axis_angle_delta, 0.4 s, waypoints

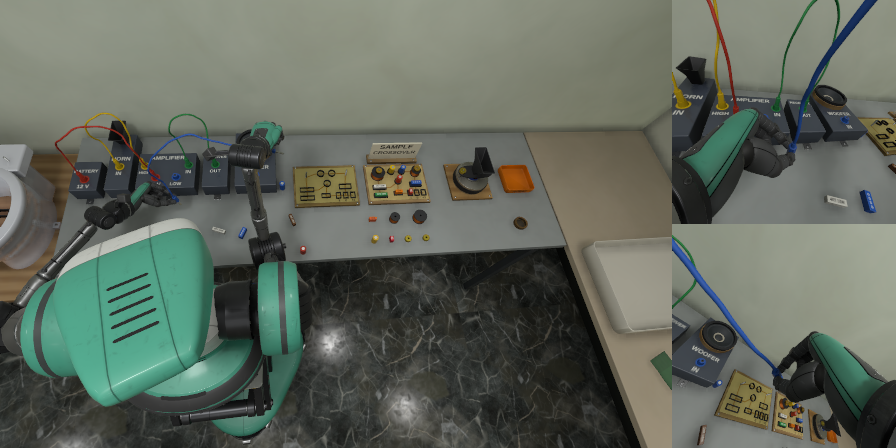R 485 -189 1177, 21 -24 -95, 96 -10 24, 1, tips 16 35 124, 17 55 126, 7 45 62, -10 43 56, -22 42 51. L 479 145 925, 7 -76 -65, -100 -9 0, 0, tips 16 -35 124, 18 -55 126, 6 -45 63, -10 -43 56, -22 -41 51. Base. Camera -136 -226 2003, 41 -14 -90, -11 -99 10

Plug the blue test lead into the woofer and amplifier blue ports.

right position: -0.4 1.0 -7.2; rotation: 0.95 0.27 0.17 18.4; gripper: 0.0; thumb: 0.3 1.7 -0.6; index: 0.2 -1.6 -0.7; middle: 0.0 0.0 0.0; ring: 0.0 -0.1 0.1; little: 0.0 0.0 0.0
left position: -0.2 1.7 0.8; rotation: 0.87 0.49 -0.03 0.6; gripper: 0.0; thumb: 0.3 -1.6 -0.5; index: 0.1 1.7 -0.8; middle: 0.0 0.0 0.0; ring: 0.0 0.0 0.0; little: 0.0 0.0 0.0
base: 0.0 0.0 0.0
